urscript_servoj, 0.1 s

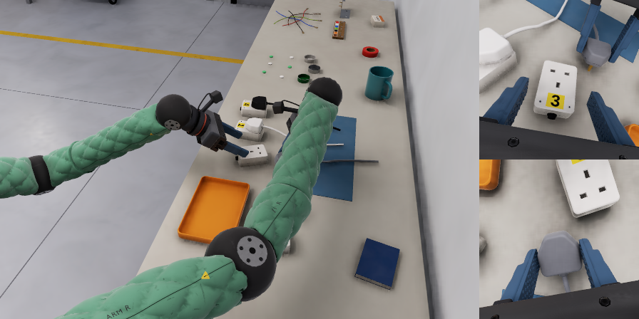R joints 80 -2 -68 40 -93 104 -112, 956 132 890, -33 17 -93, 43 90 1, 49. L joints 36 35 -26 113 -144 72 19, 870 224 914, 76 -27 -59, -34 -94 0, 72. Torso joints 580. Camera 401 -530 1613, 40 65 -65, 85 -52 1
servoj([1.4047, -0.0291, -1.1943, 0.7034, -1.6175, 1.8209, -1.9555]) # right
rq_move(142) # right
servoj([0.6307, 0.6129, -0.4544, 1.9711, -2.5214, 1.2651, 0.3295]) # left
rq_move(87) # left
set_torso([0.580])

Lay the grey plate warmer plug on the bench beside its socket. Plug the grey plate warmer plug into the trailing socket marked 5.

servoj([1.4019, -0.0299, -1.1966, 0.7017, -1.6191, 1.8173, -1.9582]) # right
rq_move(165) # right
servoj([0.6317, 0.6148, -0.4529, 1.9761, -2.5193, 1.2708, 0.3319]) # left
